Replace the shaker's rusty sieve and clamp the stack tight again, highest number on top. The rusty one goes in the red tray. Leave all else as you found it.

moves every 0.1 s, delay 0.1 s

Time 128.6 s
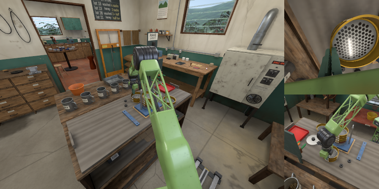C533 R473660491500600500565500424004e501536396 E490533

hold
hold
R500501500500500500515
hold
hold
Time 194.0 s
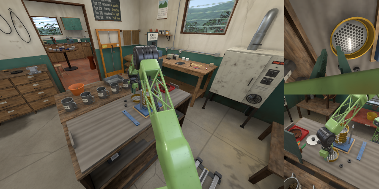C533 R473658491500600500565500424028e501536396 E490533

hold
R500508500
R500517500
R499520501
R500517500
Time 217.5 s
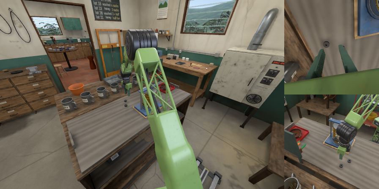C533 R458647467500600500566500425042e495517377 E490533

R485534506
R493525503
R498513501
hold
hold
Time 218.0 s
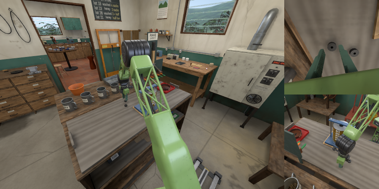C533 R453661469500600500566500425042e488527384 E490533

hold
R500508500
R500515500
R500517500
R501515500
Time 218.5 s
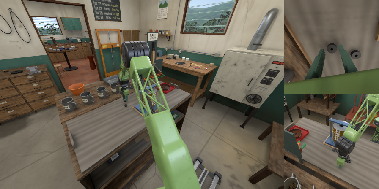C533 R453665469500600500566500425042e488529386 E490533

R500509500
hold
R500499500
R500500500500499500460
R500500500500499500460
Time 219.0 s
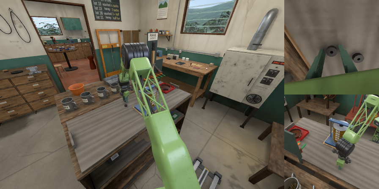C533 R453669469500600500566500425042e487531387 E490533

R500500500500500500461
hold
hold
hold
hold
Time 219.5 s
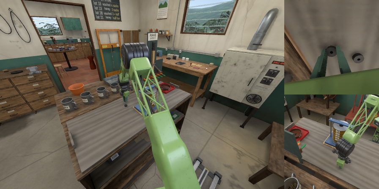C533 R453669469500600500567500425027e487531387 E490533

hold
R500494500
R501486500
R505476499
R511469499500498500500
R520462498500494500500
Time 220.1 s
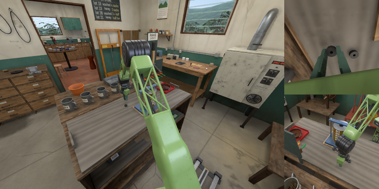C533 R454661469500600500567500426027e488528385 E490533

R528458497499491499500
R534459497500490499500
R537461497500489500500
R538462496499489500500
R539463497500489500500
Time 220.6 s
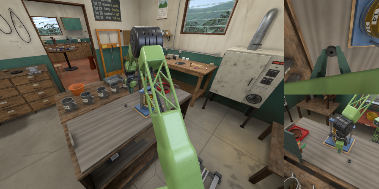C533 R474636467500600500581500441027e503512374 E490533

R539463496500489500500
R539462495500490500500
R538463496500490499500
R538463497499489499500
R538463496499489500500
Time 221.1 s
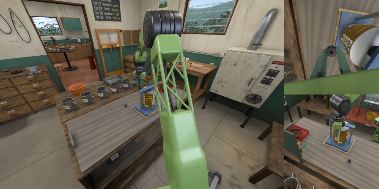C533 R493618465500600500590500457027e514503365 E490533

R540465496500489500500
R543469495500490500500
R546476495500490500500
R548488495500489499500
R547499494500490499500
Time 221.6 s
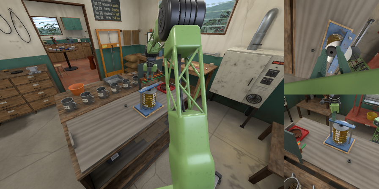C533 R517601462500600500597500477027e527495356 E490533

R535511496500493500500
R522515498
R509510499500499499500
hold
hold
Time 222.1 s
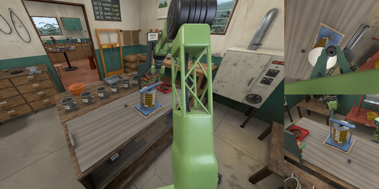C533 R531606460500600500599500485027e535494355 E490533

R500500500
R500501500
R500504500
R500509500
R501512500
R500511501
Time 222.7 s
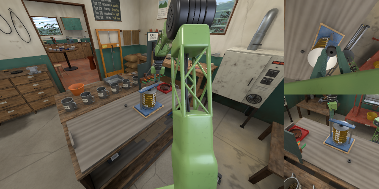C533 R531608460500600500599500485027e535495356 E490533

R500507501
hold
R501501500500500500500
hold
R500501501500503500500
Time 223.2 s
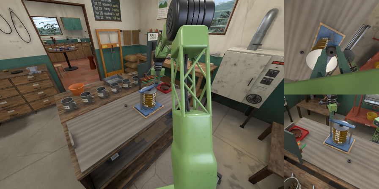C533 R531610460500600500599500485027e535495357 E490533

R500501501500517500500
R500501501500531500500
R501501501500538500500
R501501501500540500500
R501501501500540500500
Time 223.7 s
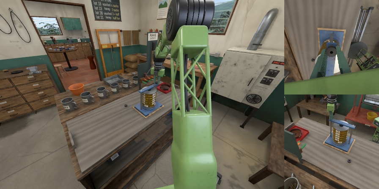C533 R531610460500600500577500436027e535495357 E490533

R501501500500540500500
R501501500500540500500
R501501500500540500500
R501501500500540500500
R501501500500540500500
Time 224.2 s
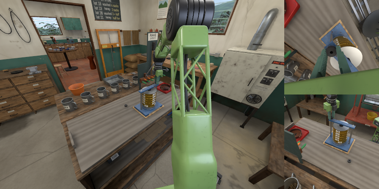C533 R531611460500600500519500402027e535495357 E490533

R501501500500540500500
R501501500500540500500
R501501500500540500500
R501501499500540500500
R501501499500540500500
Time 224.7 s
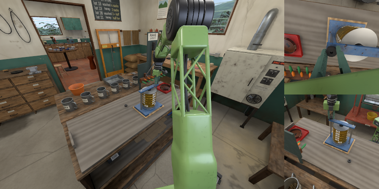C533 R531611460500600500440500420027e535495357 E490533

R501501499500540500500
R501501499500540500500
R501501499500540500500
R501501499500540500500
R501501499500539500500
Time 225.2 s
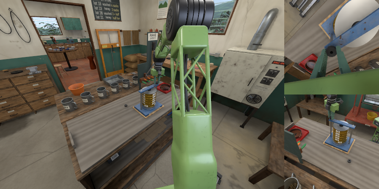C533 R531611460500600500401500484027e535495357 E490533

R501501499500539500500
R501501499500540500500
R500501499500540500500
R500501499500540500500
R500501499500540500500
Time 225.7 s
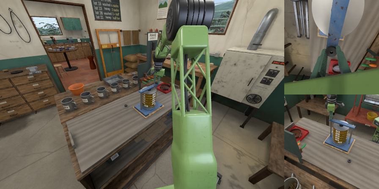C533 R531611460500600500413500549027e535495357 E490533

R500501499500540500500
R500501499500540500500
R500501499500540500500
R500501499500540500500
R500501499500540500500
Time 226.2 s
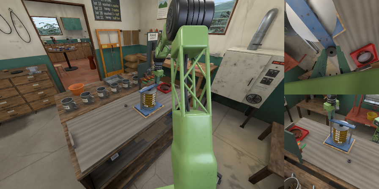C533 R531611460500600500478500598027e535495357 E490533

R500501500500540500500
R500501500500540500500
R499501500500540500500
R499501500500540500500
R500501500500540500500
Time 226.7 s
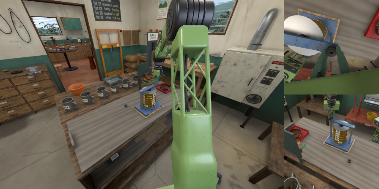C533 R531611460500600500545500589027e535495357 E490533

R500501500500540500500
R500501500500540500500
R500501500500540500500
R500501501500537500500
R500501501500523500500
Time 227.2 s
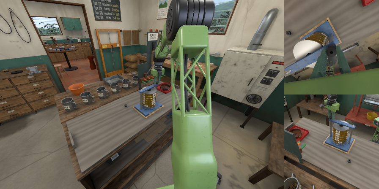C533 R531611460500600500594500535027e535495357 E490533

hold
hold
hold
R500501501500500500510
hold
hold
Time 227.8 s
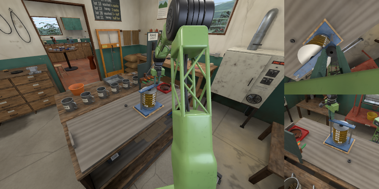C533 R531611460500600500597500522028e535495357 E490533

hold
R500500499500491500500
R500500500500475500500
R500499500500465500500
R500500500500462500500
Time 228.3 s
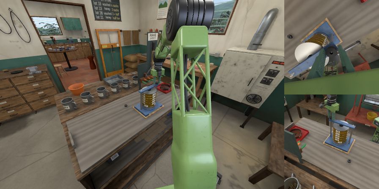C533 R531611460500600500592500539037e535495357 E490533

R500500500500461500500
R500500500500461500500
R500500500500461500500
R500500500500461500500
R500500500500461500500
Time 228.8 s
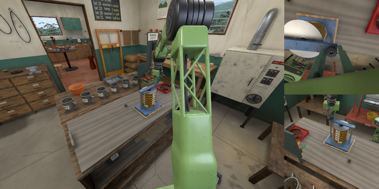C533 R531611460500600500533500594037e535495357 E490533

R500500500500461500500
R500500500500461500500
R500500500500461500500
R500500500500461500500
R500500500500461500500
